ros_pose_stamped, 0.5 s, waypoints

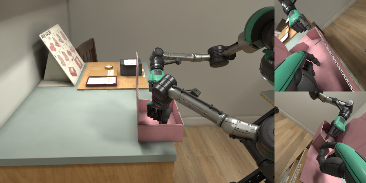R 470 -206 872, 0 26 -97, 3 97 26, 0, tips 32 78 95, 30 109 121, 5 40 64, -10 38 59, -22 37 54. L 493 34 866, 2 -1 -100, 1 100 -1, 51, tips 15 -1 124, 15 -89 125, 6 -44 73, -9 -41 64, -21 -39 58. Base. Camera 609 907 1347, -3 -93 -36, -100 3 1
right_pose: {position: {x: 0.4700, y: -0.2058, z: 0.8719}, orientation: {x: -0.017, y: -0.991, z: -0.130, w: 0.003}}
right_gripper: {position: 0.0000}
right_thumb: {thumb_x: 0.0323, thumb_y: 0.0777, thumb_z: 0.0947}
right_index: {index_x: 0.0297, index_y: 0.1090, index_z: 0.1213}
right_middle: {middle_x: 0.0050, middle_y: 0.0405, middle_z: 0.0640}
right_ring: {ring_x: -0.0097, ring_y: 0.0377, ring_z: 0.0586}
right_little: {little_x: -0.0217, little_y: 0.0374, little_z: 0.0543}
left_pose: {position: {x: 0.4930, y: 0.0343, z: 0.8663}, orientation: {x: 0.003, y: 1.000, z: -0.005, w: 0.008}}
left_gripper: {position: 0.0511}
left_thumb: {thumb_x: 0.0153, thumb_y: -0.0006, thumb_z: 0.1237}
left_index: {index_x: 0.0152, index_y: -0.0895, index_z: 0.1253}
left_middle: {middle_x: 0.0062, middle_y: -0.0439, middle_z: 0.0729}
left_ring: {ring_x: -0.0095, ring_y: -0.0409, ring_z: 0.0642}
left_little: {little_x: -0.0211, little_y: -0.0390, little_z: 0.0584}
base: {forward: 0.0000, left: 0.0000, turn_left: 0.000}

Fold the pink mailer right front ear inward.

right_pose: {position: {x: 0.4720, y: -0.1374, z: 0.8584}, orientation: {x: -0.017, y: -0.990, z: -0.128, w: 0.052}}
right_thumb: {thumb_x: 0.0328, thumb_y: 0.0778, thumb_z: 0.0940}
right_index: {index_x: 0.0286, index_y: 0.1095, index_z: 0.1211}
right_middle: {middle_x: 0.0050, middle_y: 0.0405, middle_z: 0.0639}
right_ring: {ring_x: -0.0097, ring_y: 0.0378, ring_z: 0.0585}
right_little: {little_x: -0.0216, little_y: 0.0374, little_z: 0.0542}
left_pose: {position: {x: 0.4924, y: 0.0359, z: 0.8505}, orientation: {x: 0.003, y: 1.000, z: -0.004, w: 0.003}}
left_gripper: {position: 0.0478}
left_thumb: {thumb_x: 0.0151, thumb_y: -0.0036, thumb_z: 0.1240}
left_index: {index_x: 0.0158, index_y: -0.0894, index_z: 0.1256}
left_middle: {middle_x: 0.0063, middle_y: -0.0439, middle_z: 0.0732}
left_little: {little_x: -0.0209, little_y: -0.0391, little_z: 0.0585}
